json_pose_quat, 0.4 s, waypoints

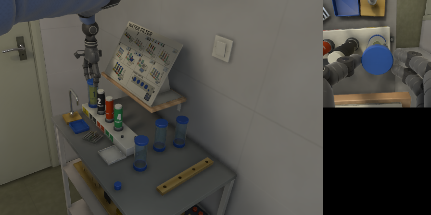R 946 50 198, 0 0 -100, 59 81 0, 56, tips 0 -40 177, 15 38 178, -15 38 178. Base. Camera -123 -708 814, 81 28 -51, 37 -92 8
{"arm": {"position": [0.946, 0.050, 0.198], "rotation": [0.002, 0.312, 0.950, -0.001], "gripper": 0.056, "thumb": [0.000, -0.040, 0.177], "index": [0.015, 0.038, 0.178], "middle": [-0.015, 0.038, 0.178]}, "base": [0.000, 0.000, 0.000]}

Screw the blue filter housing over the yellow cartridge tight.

{"arm": {"position": [0.945, 0.051, 0.197], "rotation": [0.002, 0.313, 0.950, 0.000], "gripper": 0.037, "thumb": [0.000, -0.038, 0.177], "index": [0.015, 0.035, 0.178], "middle": [-0.015, 0.030, 0.178]}}
